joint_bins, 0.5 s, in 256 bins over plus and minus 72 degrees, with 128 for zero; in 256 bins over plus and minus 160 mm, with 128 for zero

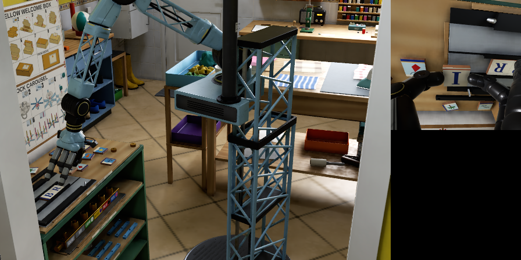R joints -49 52 7 107 -39 14 -19, 467 539 59, 16 11 -98, -33 94 5, 41, tips 0 -33 158, 30 114 166, 0 31 161, -30 112 166. Torso joints 686. Base. Camera -979 1642 978, 55 -74 -40, -80 -59 -1

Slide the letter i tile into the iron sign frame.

125 128 127 128 129 128 131 44 128 128 128 128 128 127 128 128 128 128 128 128 128 128 128 128
